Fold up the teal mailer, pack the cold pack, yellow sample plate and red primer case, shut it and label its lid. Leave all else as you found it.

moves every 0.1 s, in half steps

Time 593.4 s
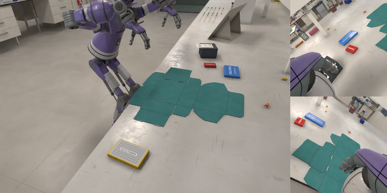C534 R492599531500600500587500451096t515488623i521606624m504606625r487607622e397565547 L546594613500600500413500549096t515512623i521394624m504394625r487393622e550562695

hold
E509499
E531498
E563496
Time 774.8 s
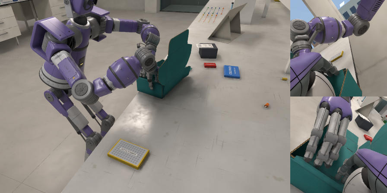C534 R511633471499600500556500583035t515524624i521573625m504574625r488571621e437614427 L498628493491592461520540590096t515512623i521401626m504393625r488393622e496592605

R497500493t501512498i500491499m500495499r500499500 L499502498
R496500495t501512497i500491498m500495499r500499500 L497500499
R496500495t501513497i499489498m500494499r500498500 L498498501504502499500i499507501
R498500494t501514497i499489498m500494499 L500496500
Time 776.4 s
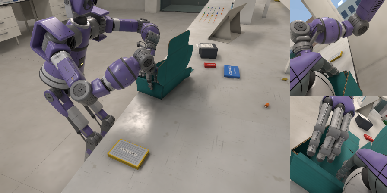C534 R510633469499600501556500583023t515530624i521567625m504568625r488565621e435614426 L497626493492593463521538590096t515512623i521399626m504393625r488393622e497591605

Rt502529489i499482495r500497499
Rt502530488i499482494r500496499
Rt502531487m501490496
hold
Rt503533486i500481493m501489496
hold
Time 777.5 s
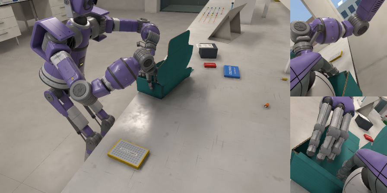C534 R509633469499600501556500583020t515531623i520566625m504567624r488564621e435614426 L497626493492593463521538590096t515512623i521399626m504393625r488393622e497591605

Rt504538481i499477491r500494498
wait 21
Rt503537481m501487494
hold
hold
hold
hold
hold
hold
hold
hold
L500490500t500491502i500501500m500505501r500503500
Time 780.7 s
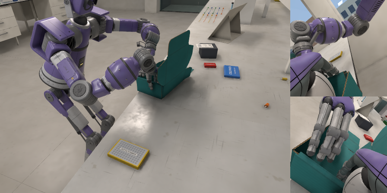C534 R509633469500600501556500583020t515531623i520566625m504566624r487564621e435614426 L497626493492593463521538590096t515512623i521398625m504393625r488393622e497591605

L498482501t500485502i500507500m500510501r500509500
L496478501t500483501i500509499m500513500r500511500e503482501
L496476501t500488500i500506499m500512500r500511500
L500476500502502499500t500490500i500508499m500512500r500511500
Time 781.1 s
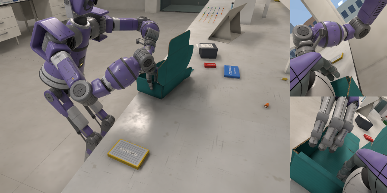C534 R510633469500600501556500583020t515531623i520566625m504566624r487564621e435614426 L497621493492593464521537590073t516495624i521408625m504408625r488406622e497588605

L500478496t499487500i500511500m500512500r500511500
L503482490507506497500t499486500i500512500m500512500r500511500
L504486488513510495500i500512500m500512500r500511500
L504488483515512494500t498495499i500502500m500501500r500507500
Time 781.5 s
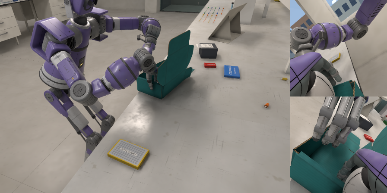C534 R509633469499600501556500583019t515531623i520566625m504566624r487563621e435614426 L497618492492595470527531591045t516482625i521422625m504422625r488420622e499585601

L504492483516510496500t500482497i500510499m500505499r500507500
L504492483516510496500t499501500i500502500m500503500r500502500
L502492484513510495500t500496500i500505500m500504500r500503500
L502492484513510495500t500507501i500499500
